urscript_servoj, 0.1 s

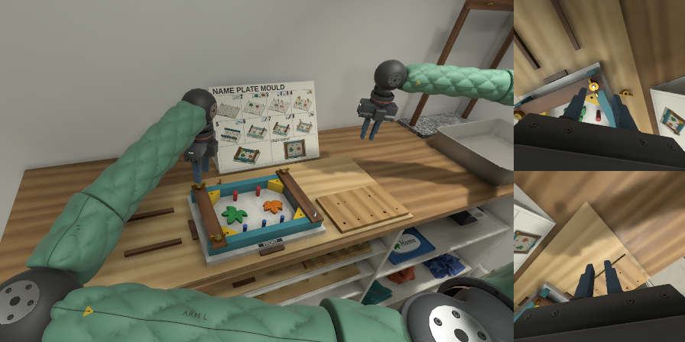R joints 112 43 -98 113 -73 90 -83, 683 -125 181, 0 0 -100, -47 -88 0, 19. L joints 93 71 -81 112 95 -100 -83, 683 445 123, 0 -1 -100, 82 -57 0, 46. Torso joints 479. Camera 26 570 647, 73 -33 -60, -35 -93 9
servoj([1.9509, 0.7463, -1.7080, 1.9752, -1.2745, 1.5694, -1.4412]) # right
rq_move(210) # right
servoj([1.6150, 1.2342, -1.4108, 1.9496, 1.6577, -1.7455, -1.4492]) # left
rq_move(149) # left
set_torso([0.479])

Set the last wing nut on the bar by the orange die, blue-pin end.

servoj([1.9494, 0.7458, -1.7089, 1.9748, -1.2758, 1.5682, -1.4413]) # right
servoj([1.6186, 1.1632, -1.4208, 1.9152, 1.6472, -1.7449, -1.3618]) # left
set_torso([0.480])
